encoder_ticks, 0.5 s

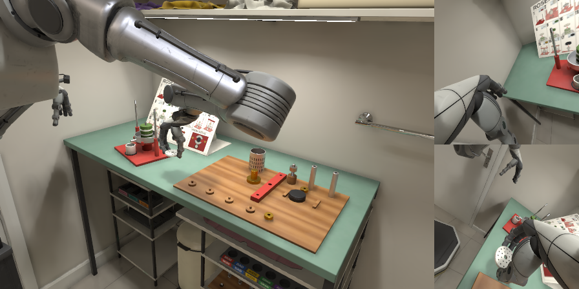R joints 17 67 -48 134 63 -50 -15, 416 -219 975, -1 0 -100, 27 96 0, 44, tips 13 19 134, 26 79 135, 6 80 135, -11 46 61. L joints -6 13 -36 144 -30 -114 55, 370 236 1032, 0 0 -100, -82 -57 0, 104, tips 9 10 133, 25 -112 135, 6 -113 135, -11 -113 131. Torso joints 904. Base. Camera -316 -718 1370, 84 38 -38, 43 -90 3
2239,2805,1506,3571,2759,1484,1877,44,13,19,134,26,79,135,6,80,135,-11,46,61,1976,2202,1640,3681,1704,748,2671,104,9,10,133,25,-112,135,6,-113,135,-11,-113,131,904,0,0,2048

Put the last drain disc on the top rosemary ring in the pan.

2412,2624,1418,3520,2775,1361,1875,29,15,40,130,25,69,133,6,69,132,-11,47,61,1975,2202,1640,3682,1704,749,2671,104,9,10,133,25,-112,135,6,-113,135,-11,-113,131,904,0,0,2048
